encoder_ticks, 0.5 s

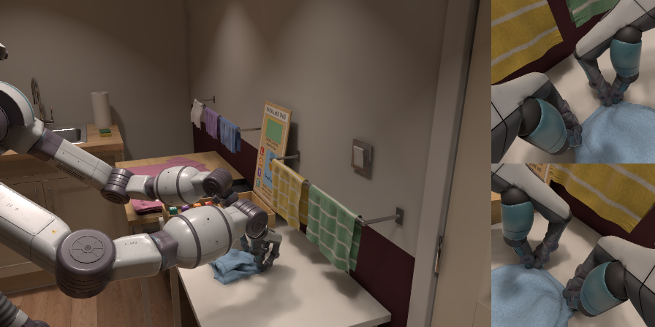R joints 82 26 -63 66 71 -55 1, 887 -66 825, -15 14 -98, 84 54 -5, 0, tips 20 53 152, 31 59 154, 6 58 153. L joints 67 18 -42 80 32 -68 32, 865 28 826, -6 -19 -98, -99 13 4, 0, tips 21 -49 153, 29 -61 154, 6 -60 154. Torso joints 476. Base. Camera 693 -1214 1543, 12 94 -31, 99 -13 -1
2984,2346,1336,2801,2852,1422,2061,0,20,53,152,31,59,154,6,58,153,2811,2256,1576,2954,2416,1270,2417,0,21,-49,153,29,-61,154,6,-60,154,476,0,0,2048

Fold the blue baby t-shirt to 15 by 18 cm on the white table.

2986,2350,1338,2812,2850,1417,2068,0,25,79,141,28,41,146,7,52,150,2812,2258,1577,2964,2415,1262,2421,0,25,-78,141,29,-42,145,7,-51,149,476,0,0,2048
